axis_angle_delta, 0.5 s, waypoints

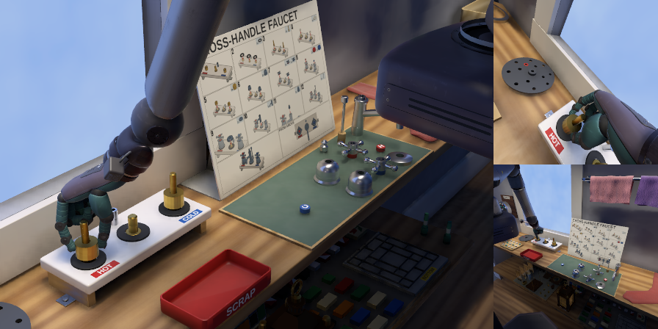R 499 383 84, -5 8 -100, 83 56 1, 14, tips 4 26 124, 25 66 126, 6 44 69, -10 42 62, -22 40 55. Base. Camera -370 872 734, 64 -61 -47, -69 -73 1

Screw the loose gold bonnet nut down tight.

position: 0.0 0.0 0.0; rotation: -0.79 0.32 -0.53 0.1; gripper: 1.9; thumb: 1.3 -0.5 -0.1; index: -1.1 0.6 0.0; middle: 0.0 0.0 0.0; ring: 0.0 0.0 0.0; little: 0.0 0.0 0.0
base: 0.0 0.0 0.0
